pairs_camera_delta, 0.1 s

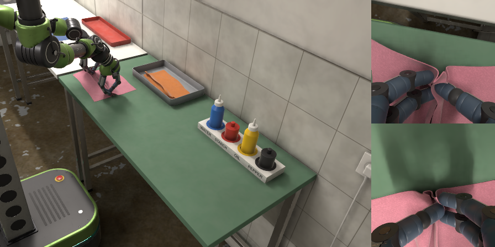R -335 -148 1540, -8 80 59, -84 26 -47, 0, tips 0 4 140, 12 15 145, -12 13 145. L -460 -259 1675, -8 80 59, 74 -35 57, 0, tips 0 10 142, 12 -8 142, -12 -2 145. Base. Camera 845, 8 -80 -59

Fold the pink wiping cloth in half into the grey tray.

R: position x=+2 y=-21 z=-16 rotation rx=+0.1 ry=-0.1 rz=-0.2 thumb thumb_x=+0 thumb_y=+10 thumb_z=-6 index index_x=+0 index_y=-12 index_z=-5 middle middle_x=+0 middle_y=-12 middle_z=-5 | L: position x=+1 y=-21 z=-15 rotation rx=+0.1 ry=+0.0 rz=+0.0 thumb thumb_x=+0 thumb_y=-14 thumb_z=-6 index index_x=+0 index_y=+4 index_z=-2 middle middle_x=+0 middle_y=+16 middle_z=-7 | base forward=+0 left=+0 turn_left=+0.0
